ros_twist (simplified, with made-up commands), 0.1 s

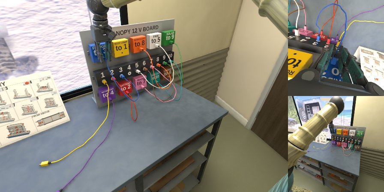R 917 -171 1193, 17 -2 -99, 12 99 0, 26. Camera 230 162 1439, 64 -54 -55, -66 -75 -3

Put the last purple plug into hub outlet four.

twist: {linear: {x: 0.001, y: 0.002, z: 0.000}, angular: {x: 0.00, y: 0.00, z: 0.00}}
gripper: {position: 0.026}
